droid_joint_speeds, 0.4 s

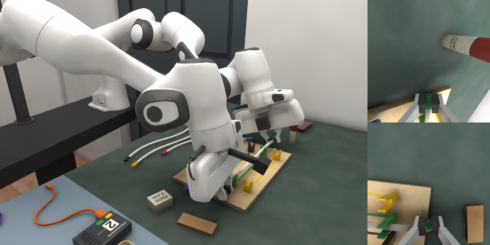R joints 13 63 2 58 -7 44 21, 864 -163 38, 26 0 -96, -4 -100 -1, 9. L joints 8 70 11 50 -14 37 -75, 898 153 32, 39 -10 -91, 92 -5 40, 9. Camera 1024 -620 397, -46 80 -38, 87 49 -1

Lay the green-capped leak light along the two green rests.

[0.00, 0.00, 0.00, 0.00, 0.00, 0.00, 0.00, 0.73, 0.00, 0.00, 0.00, 0.00, 0.00, 0.00, 0.00, 0.73]
